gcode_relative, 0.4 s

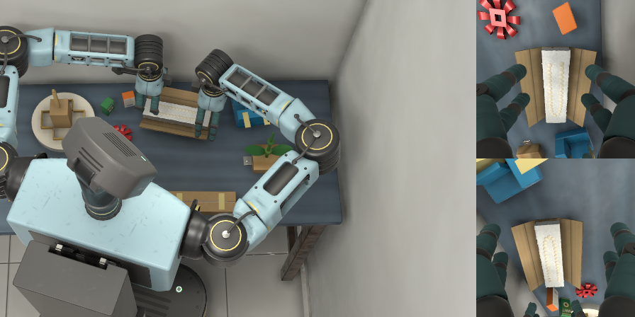R 458 -101 889, -1 -1 -100, -100 -4 1, 112, tips 19 -66 131, 19 66 131, -19 66 131, -19 -66 131. L 455 54 879, 1 0 -100, 99 11 1, 61, tips 19 39 131, 19 -39 131, -19 -39 130, -19 39 131. Base. Camera -336 -277 2667, 36 4 -93, 29 -96 7

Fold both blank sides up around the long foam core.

T1 G91 G1 X5.1 Y17.8 Z-18.9 A0.4 B-0.2 C1.9 S111.7
T2 G91 G1 X0.0 Y0.4 Z0.0 A0.0 B0.0 C0.0 S61.7
